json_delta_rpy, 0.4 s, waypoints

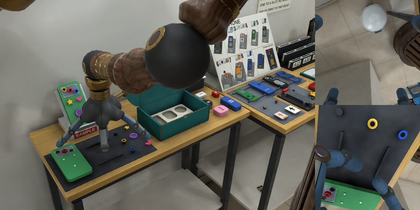R 566 -130 901, 1 0 -100, -63 78 -1, 33, tips 0 -26 163, 140 0 162, 0 26 163, -144 0 160. L 729 242 1123, 0 0 -100, 0 -100 0, 195, tips 0 110 179, 110 0 179, 0 -110 179, -110 0 179. Camera 4 489 1552, 43 -73 -52, -86 -50 0

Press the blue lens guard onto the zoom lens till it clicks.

{"right": {"position": {"x": -72.6, "y": -50.8, "z": -17.1}, "rotation": {"roll": -0.2, "pitch": 0.7, "yaw": 0.0}, "index": {"index_x": 5.2, "index_y": 0.0, "index_z": -3.8}, "middle": {"middle_x": 0.0, "middle_y": 0.3, "middle_z": 0.0}, "ring": {"ring_x": -2.5, "ring_y": 0.0, "ring_z": -2.5}}, "left": {"position": {"x": 0.4, "y": 0.0, "z": -0.4}}}
